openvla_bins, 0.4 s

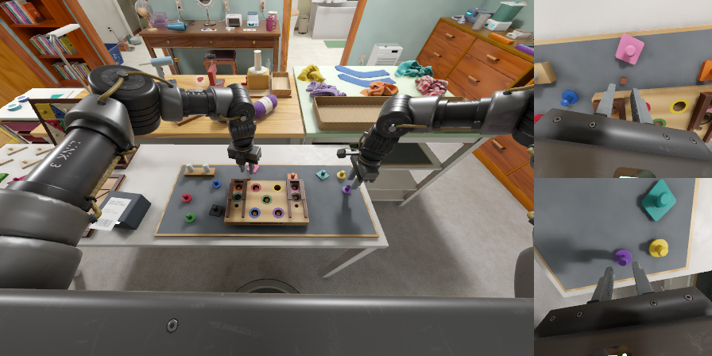R 324 15 673, 0 60 80, 1 -80 60, 32. L -79 -32 709, 0 60 80, 95 24 -19, 28. Base. Head 1 53. Camera 624, 0 -60 -80

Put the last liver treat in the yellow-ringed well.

128 128 128 128 128 128 75 129 141 145 128 130 131 64 128 128 128 128 128
